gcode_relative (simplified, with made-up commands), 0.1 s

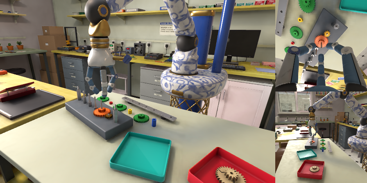R 580 -105 128, 0 0 -100, 99 -12 0, 34, tips 0 -25 147, 22 13 147, -21 12 147. Camera 945 296 327, -77 -53 -36, -57 82 1

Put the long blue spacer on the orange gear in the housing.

G91 G1 X-9.4 Y18.1 Z2.0 A0.0 B-0.1 C-0.3 S33.7
